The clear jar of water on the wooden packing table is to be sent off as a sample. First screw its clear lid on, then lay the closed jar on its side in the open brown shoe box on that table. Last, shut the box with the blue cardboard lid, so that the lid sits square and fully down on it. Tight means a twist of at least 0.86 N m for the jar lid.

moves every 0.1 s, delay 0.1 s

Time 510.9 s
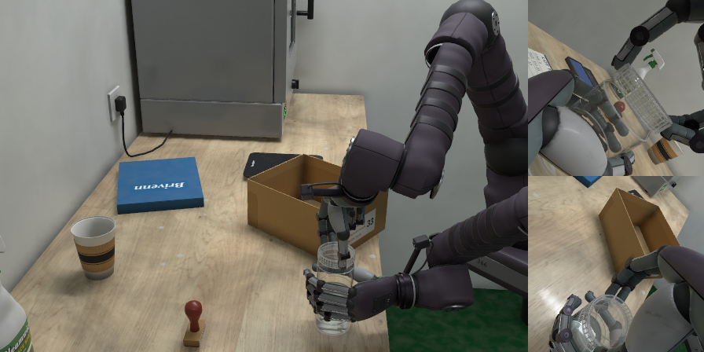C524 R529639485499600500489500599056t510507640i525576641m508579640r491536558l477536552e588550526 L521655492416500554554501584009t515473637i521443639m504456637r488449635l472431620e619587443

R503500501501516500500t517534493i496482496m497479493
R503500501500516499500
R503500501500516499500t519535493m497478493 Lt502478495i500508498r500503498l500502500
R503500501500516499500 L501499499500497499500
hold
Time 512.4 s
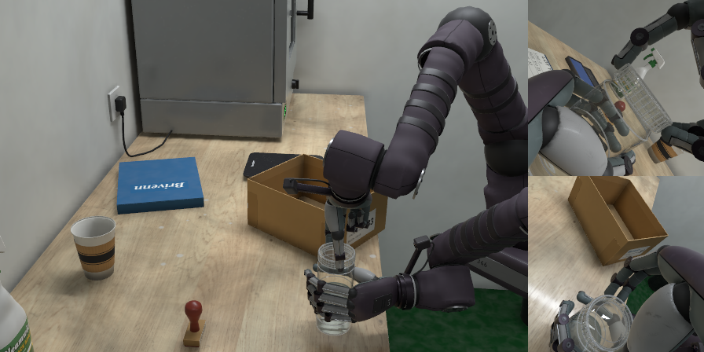C524 R529639485500600500514500599061t507503640i526578641m507581640r491536558l477536552e586552523 L521655491416500554554500584009t516473638i521443639m504456637r488449634l472431620e619587443

Rt508485499i498514500m499510500r500496508l501496507
Rt506492500i498509500r500497509l500497508
Rt503500501m499500500r500499507l500499506
Ri499499500l500500504
Rt500502500r500500503
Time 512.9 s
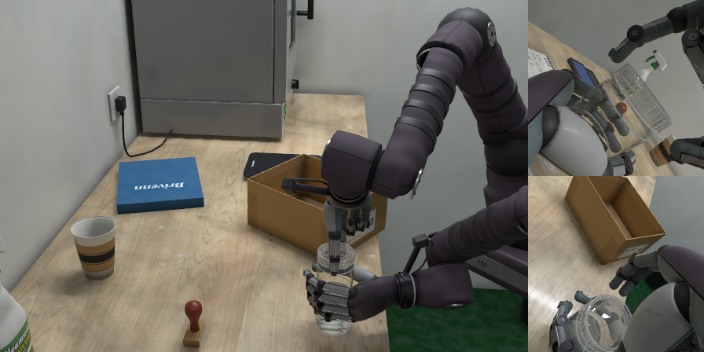C524 R529639485500600500515500599086t515491640i524592641m506592640r491533568l478532561e586553523 L521655491415500552552500585009t516473638i521443639m504456637r488449634l472431620e619587444

hold
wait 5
R501499501
hold
hold
R501485503500498500500
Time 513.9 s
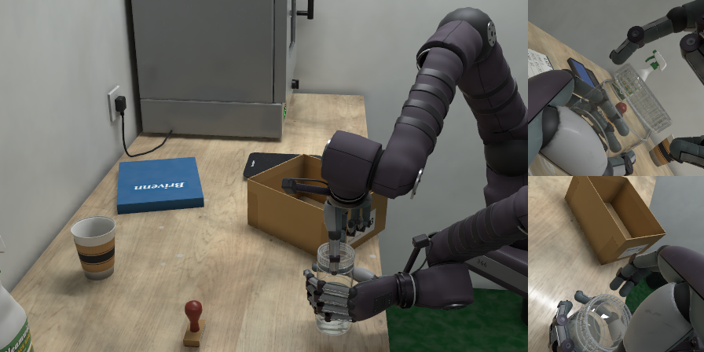C524 R529639485500600500515500599084t515492639i524591641m506591641r491532570l478532562e586553523 L521655491415500552552500585009t516473638i521443639m504456637r488449634l472431620e619587444

R501470506500495500500
R501456518500490500500
R501452531500486500500
R500453545500482500500
R500455554500480500500
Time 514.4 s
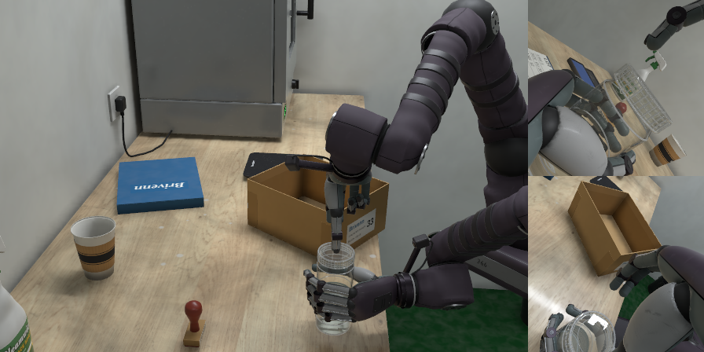C524 R529626491500600500504500600084t515492639i524591641m506591641r491532570l478532562e591545534 L521655491415500552552500585009t516473638i521443639m504456637r488449634l472431620e619587444

R500458559500479500500
R501461561501479500500 L501496500
R501469564501481500500 L501482499496503500500
R500478566501483500500 L500463499492507500500
R500487569500486500500 L499442498487511501500t500477494
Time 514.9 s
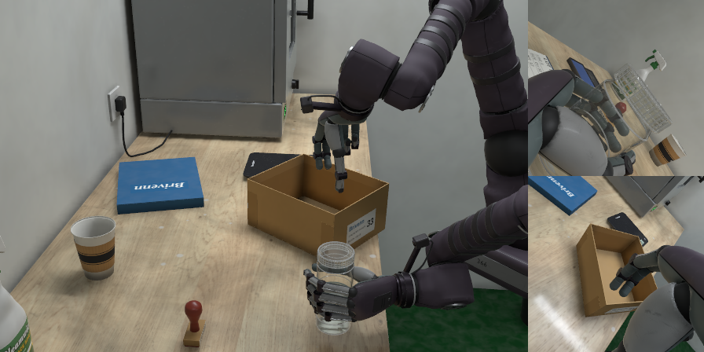C524 R528611515500600500476501597084t515492639i524591641m506591641r491532570l478532562e600538560 L521652491416501554554502584009t516473638i521443639m504456637r488449634l472431620e621583443

R501494571500488501500 L500430498483514500500
R501498572500489501500 L501427502481516500500
R501500573501489501500 L502432508479518500500
R500501572501489500500 L503450521477520500500
R500501573501489500500 L504468534475521500500
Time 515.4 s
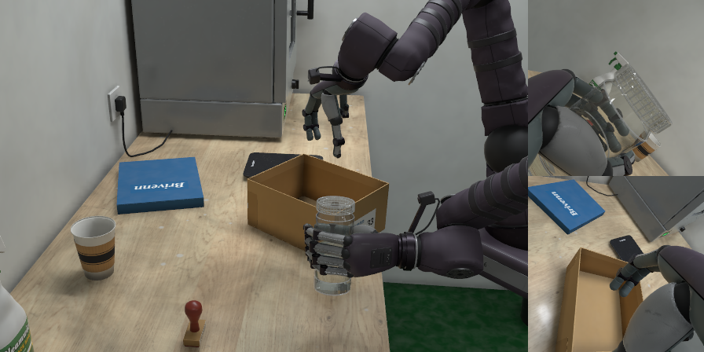C524 R528609544500600500459500591084t515492639i524591641m506591641r491532570l478532562e611539584 L521627493428515568570520569009t515473637i521443639m504456637r488449634l472431620e637562443

R500501573500489500500 L505484546473523500500
R501501573500489501500 L506492553472523501500
R501501573500489501500 L507496557471524501500
R501500572500490501500 L507497559472524501500
R501500572501490500500 L507498559472524501500
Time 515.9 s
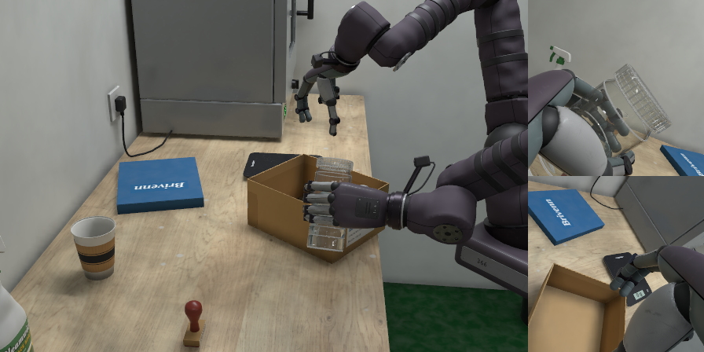C524 R527610574500600500445501584084t515492639i524591641m506591641r491532570l478532562e625544602 L523623513452542577586540532009t515473637i521443639m504456637r488449634l472431620e639557450

R501500573501490500500e531518529 L507498560472524501500
R501501573501489500500 L507498560471524501500
R500501573500489501500 L507497561471524501500
R500501573500489501500 L507498562471524501500t501477494r500501500
R500500573500489501500e521518520 L507499561471524501500
